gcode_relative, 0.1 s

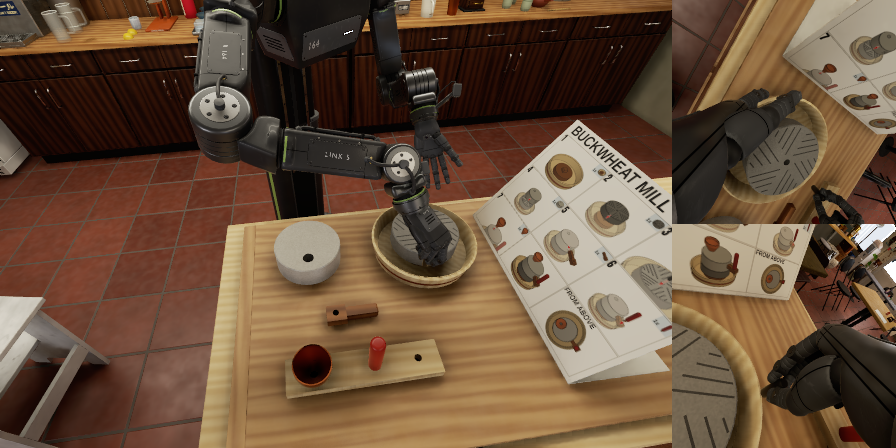R 594 -213 119, 0 0 -100, 100 -7 0, 4, tips 12 30 104, 20 45 105, 5 48 105, -8 35 48, -18 35 43. L 495 -37 186, 69 -70 -15, -11 -31 94, 41, tips 58 -74 73, 29 -123 78, 4 -131 83, -19 -124 79, -41 -103 70. Base. Camera 752 -616 633, -49 48 -73, 71 70 -2

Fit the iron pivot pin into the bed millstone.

T1 G91 G1 X-11.4 Y17.9 Z4.3 A0.1 B-0.2 C2.2 S0.0
T2 G91 G1 X0.0 Y0.0 Z0.0 A0.0 B0.0 C0.0 S40.6
